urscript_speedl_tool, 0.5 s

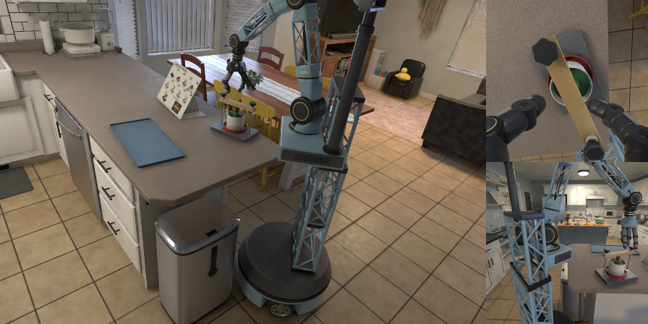R 12 645 1862, -1 100 2, 87 0 50, 54, tips 0 -40 176, 30 115 165, 0 37 178, -30 119 162. Base. Camera 923, 5 52 85, 100 -10 0

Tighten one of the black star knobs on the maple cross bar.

speedl(in_tool([-0.204, 0.104, 0.018, 0.01, 0.00, -1.20]), a=5)
rq_move(163)
set_thumb([0.000, 0.000, 0.000])
set_index([0.000, 0.004, -0.003])
set_middle([0.000, 0.000, 0.000])
set_ring([0.000, 0.005, -0.003])
set_base([0.000, 0.000, 0.000])
